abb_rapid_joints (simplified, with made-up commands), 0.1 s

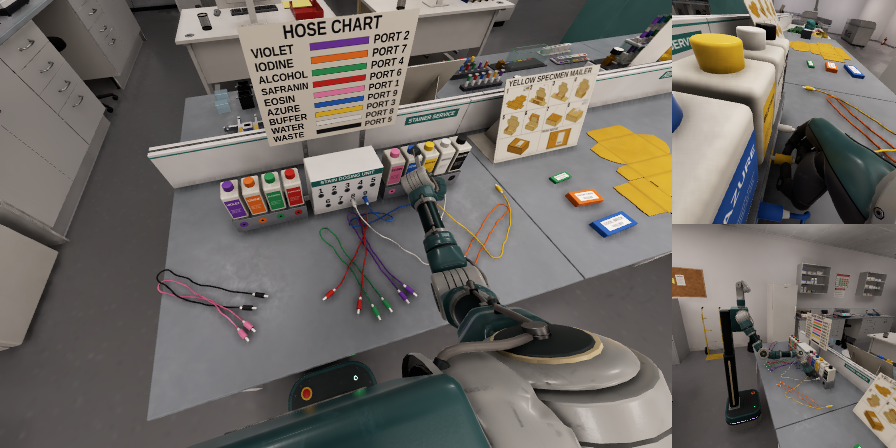R joints 24 24 0 65 -19 -67 106, 611 -488 849, 47 -8 -88, -15 -99 1, 0, tips 14 36 105, 18 57 107, 7 45 63, -10 43 56, -22 41 51. Torso joints 803. Base. Head -15 56. Camera 120 -24 1512, 54 -14 -83, -26 -97 0
MoveAbsJ [24.2,23.5,0.3,64.9,-19.3,-67.3,106.2], v10, fine, tool0;
g_MoveTo 0.5;
Set_thumb [13.5,35.9,105.5];
Set_index [18.5,57.5,107.2];
Set_middle [6.5,45.2,63.2];
Set_ring [-9.9,43.0,55.8];
Set_little [-21.6,41.5,50.9];
Set_torso [803.1];
Set_base [0.0,0.0,0.0];
Set_head [-15.0,56.1];

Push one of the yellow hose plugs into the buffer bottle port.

MoveAbsJ [26.3,22.8,-0.3,62.8,-20.4,-67.2,107.0], v100, fine, tool0;
g_MoveTo 0.0;
Set_thumb [21.7,61.4,86.5];
Set_index [24.9,32.1,88.0];
Set_middle [6.6,44.4,63.0];
Set_ring [-10.0,43.2,55.6];
Set_little [-21.0,40.6,51.7];
Set_base [-0.2,0.0,-0.1];
